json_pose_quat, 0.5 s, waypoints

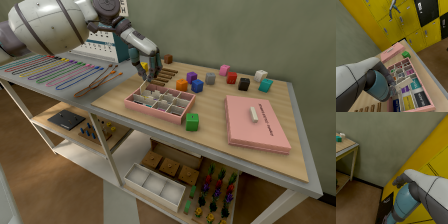R 635 -538 248, 0 0 -100, 100 0 0, 119, tips 21 -14 152, 30 130 154, 6 130 155. L 613 465 112, 4 -5 -100, -43 90 -6, 0, tips 21 -48 152, 29 -66 154, 6 -67 154. Base. Head 40 39. Camera 247 55 378, 59 50 -63, 64 -77 0
{"right": {"position": [0.635, -0.538, 0.248], "rotation": [0.000, 0.707, 0.707, 0.000], "gripper": 0.119, "thumb": [0.021, -0.014, 0.152], "index": [0.030, 0.130, 0.154], "middle": [0.006, 0.130, 0.155]}, "left": {"position": [0.613, 0.465, 0.112], "rotation": [0.012, -0.221, 0.975, -0.027], "gripper": 0.000, "thumb": [0.021, -0.048, 0.152], "index": [0.029, -0.066, 0.154], "middle": [0.006, -0.067, 0.154]}, "base": [0.000, 0.000, 0.000], "head": [0.699, 0.681]}

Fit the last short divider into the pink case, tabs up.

{"left": {"position": [0.594, 0.452, 0.092], "rotation": [0.005, -0.125, 0.992, -0.029], "thumb": [0.023, -0.065, 0.146], "index": [0.029, -0.055, 0.150], "middle": [0.006, -0.063, 0.152]}, "head": [0.696, 0.682]}
